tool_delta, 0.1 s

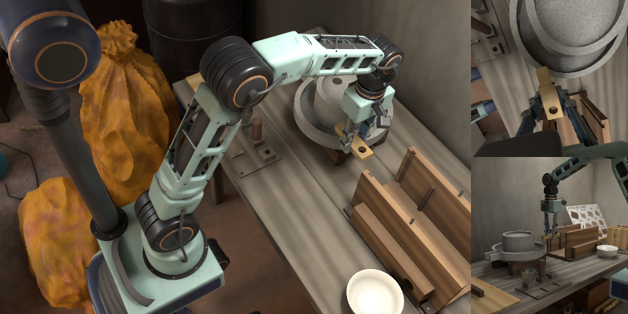R 274 913 706, 0 100 0, 88 0 48, 34. Base. Camera 1070, -2 81 59, 100 2 0

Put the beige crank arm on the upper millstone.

R488550505499500500491
